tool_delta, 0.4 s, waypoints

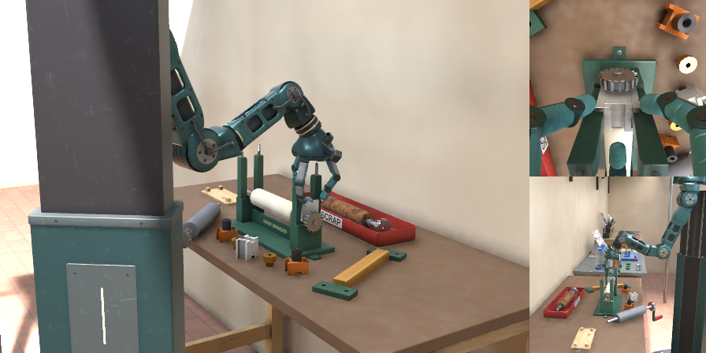R 111 418 1552, -4 99 9, -100 -4 -2, 55, tips 0 -33 153, 29 17 153, -35 20 153. Base. Camera 574, 0 24 97, 100 -1 0

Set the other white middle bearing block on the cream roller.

R493509408500500500496t500500500i500500500m506496500 B500500500
